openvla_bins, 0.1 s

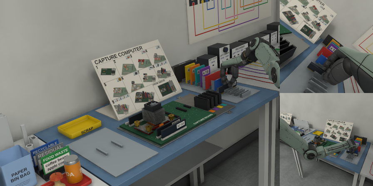R 434 -49 1791, -2 87 50, -65 -39 66, 2, tips 19 44 148, 30 65 150, 8 66 149, -13 48 73. Base. Camera 1493, -11 -93 -36

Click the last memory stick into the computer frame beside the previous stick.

127 125 127 124 130 125 1 128 128 128 128 128 128 128 128 128 128 129 126 128 128 128
